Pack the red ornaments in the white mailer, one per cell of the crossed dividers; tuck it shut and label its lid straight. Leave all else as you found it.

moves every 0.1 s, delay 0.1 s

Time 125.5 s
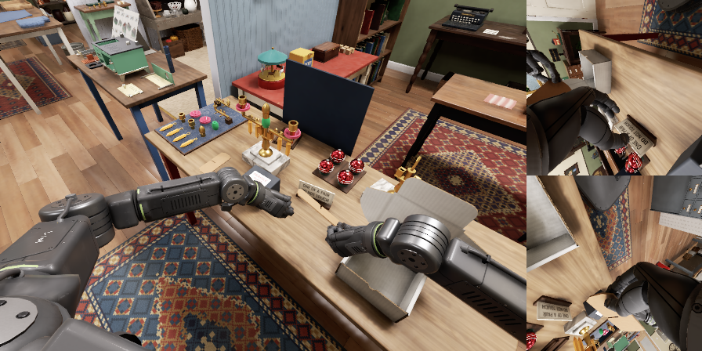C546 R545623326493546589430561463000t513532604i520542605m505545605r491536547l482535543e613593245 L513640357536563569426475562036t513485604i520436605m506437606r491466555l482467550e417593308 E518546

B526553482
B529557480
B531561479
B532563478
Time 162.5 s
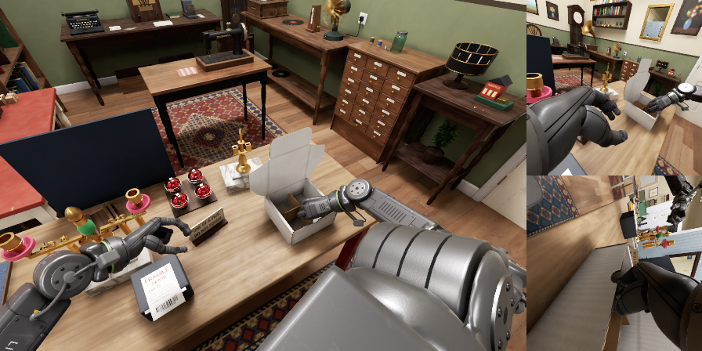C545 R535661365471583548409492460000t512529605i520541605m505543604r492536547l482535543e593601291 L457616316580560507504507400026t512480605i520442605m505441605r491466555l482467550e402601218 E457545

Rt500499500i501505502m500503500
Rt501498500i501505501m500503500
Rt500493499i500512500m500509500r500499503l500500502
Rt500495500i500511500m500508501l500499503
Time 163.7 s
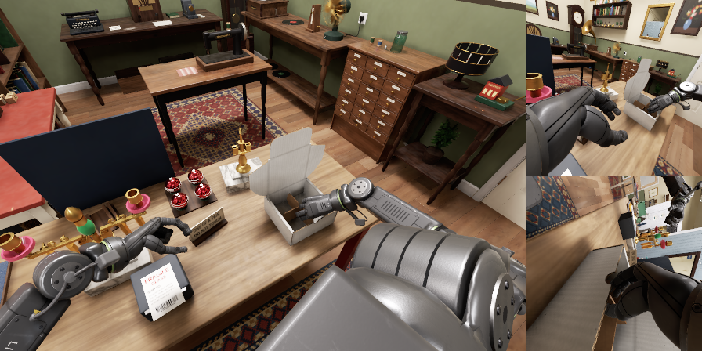C545 R535657364471583548409492460019t513523605i520555606m505555605r492535554l482533549e594600290 L457616316580560507504507400026t512480605i520442605m505441605r491466555l482467550e402601218 E457545

R504448492r500499501
R504443493500500500500e518473495
R502444495
R501449496e509486496
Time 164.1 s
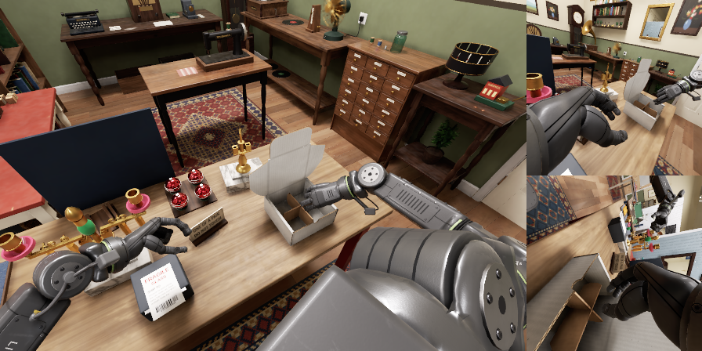C545 R537638362472583548409492460019t513523605i520555606m505555605r492534555l482533550e601591287 L457616316580560507504508400026t512480605i520442605m505441605r491466555l482467550e402601218 E457545

R501461497e503497496
R501477497e499503497
R501490498500500500500
hold
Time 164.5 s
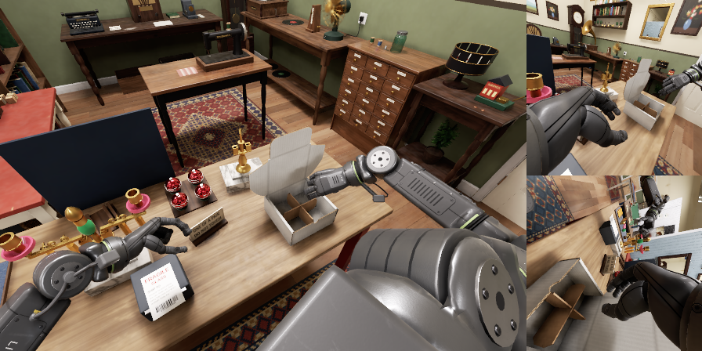C545 R537628361472583548409492460019t513523605i520555606m505555605r492534555l482533550e602590286 L457616316580560507504508400026t512480605i520442605m505441605r491466555l482467550e402601218 E457545

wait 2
L500500498500500499500
L500498498500499497500
L499494497498497492500
L498488497496495485500
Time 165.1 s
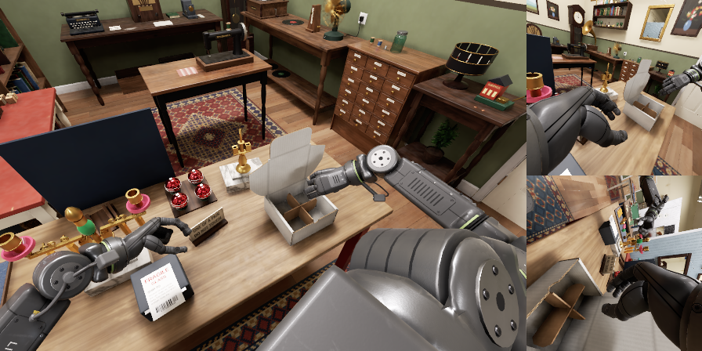C545 R537628361472583548409492460019t513523605i520555606m505555605r492534555l482533550e602591286 L457616316581557508505507400026t512480605i520442605m505441605r491466555l482467550e402601218 E457545

L496482496494493477500
L492476495492490469500
L486469493489488461500e502509481
L478463493487486453500e502509478
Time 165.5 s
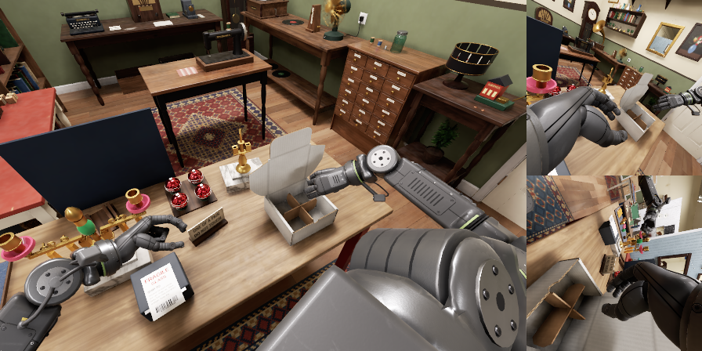C545 R537628361472583548409492460019t513523605i520555606m505555605r492534555l482533550e602591286 L456607315594531513515495401026t512480605i520442605m505441605r491466555l482467550e403604213 E457545

L469459491485485446500e503510474
L457457490484484440500e505511471
L444457487483484433500e506512467
L430459484483485427500e507511464
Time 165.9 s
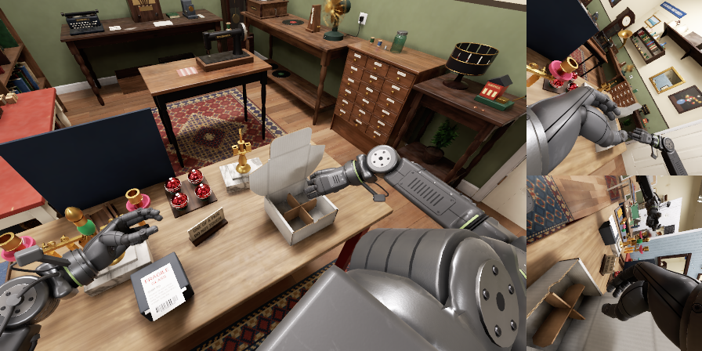C545 R537628361472583548409492460019t513523605i520555606m505555605r492534555l482533550e602591286 L446594313595482527521470407026t512480605i520442605m505441605r491466555l482467550e404607207 E457545

L417465479483486422500e508510461
L405473473483487418500e509508458
L397483466485489414500e510506455
L394495458487490410500e511504454
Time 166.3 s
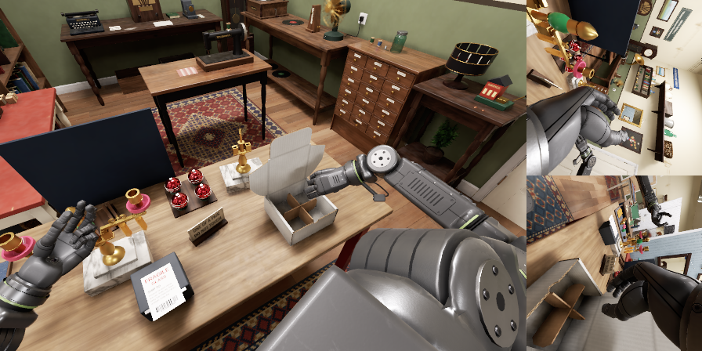C545 R537628361472583548409492460019t513523605i520555606m505555605r492534555l482533550e602591286 L413579306535421551490443419026t512480605i520442605m505441605r491466555l482467550e407610191 E457545

L395507451491492408500e512501453
L401517445495494406500e512498452
L411526440499496406500
L424531438502498406500
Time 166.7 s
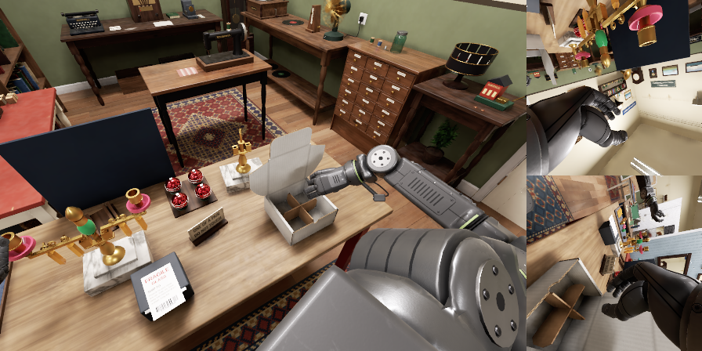C545 R537628361472583548409492460019t513523605i520555606m505555605r492534555l482533550e602591286 L377583290449436558447471421026t512480605i520442605m505441605r491466555l482467550e410609175 E457545

L439533439506500407500
L454531441509501407500
L467528445510500406500
L478521452509499409500
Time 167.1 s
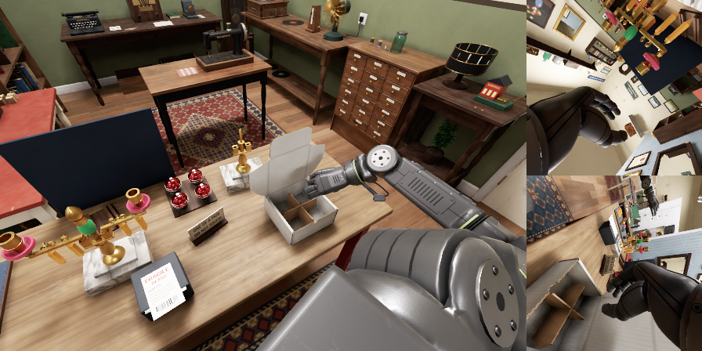C545 R537628361472583548409492460019t513523605i520555606m505555605r492534555l482533550e602591286 L360594273417498556445529421026t512480605i520442605m505441605r491466555l482467550e413606164 E457545

L487513459508497414500
L495506465507495420500e500482481
L501500468506493425500e499482484
L505494471505491430500e497481485
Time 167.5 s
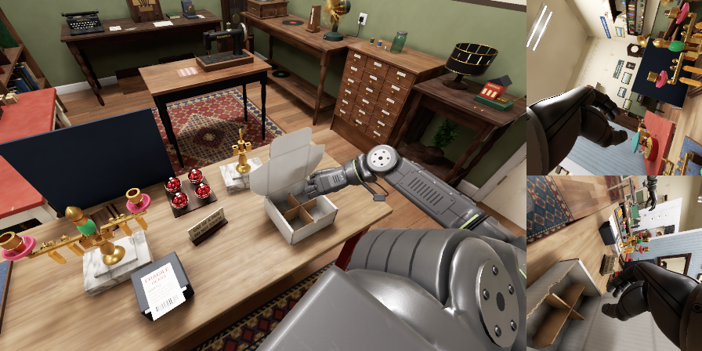C545 R537628361472583548409492460019t513523605i520555606m505555605r492534555l482533550e602591286 L357600259454568557505567426026t512480605i520442605m505441605r491466555l482467550e413597153 E457545

L509490473504489435500e497481487
L511486476503488440500e496481489
L513484479503487446500e496481490
L513483482502487452500e496482491
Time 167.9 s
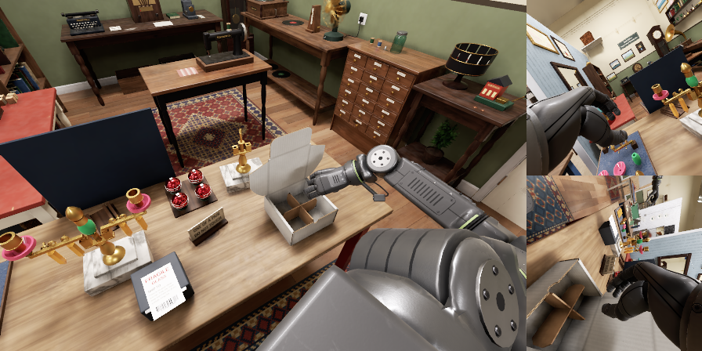C545 R537628361472583548409492460019t513523605i520555606m505555605r492534555l482533550e602591286 L361597251501581558557547433026t512480605i520442605m505441605r491466555l482467550e412591149 E457545

L512483485502488457500e496484492
L511483487501489463500
L510485489500490468500
L509488491499492474500
